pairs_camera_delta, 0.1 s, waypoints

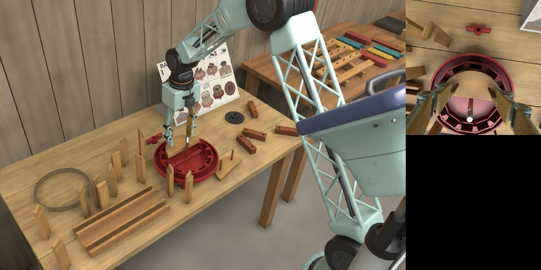R -91 1 1457, -6 76 64, 75 -39 53, 87. Base. Camera 1096, 6 -76 -64

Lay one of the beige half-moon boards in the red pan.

position x=+3 y=+18 z=+10 grip=-10
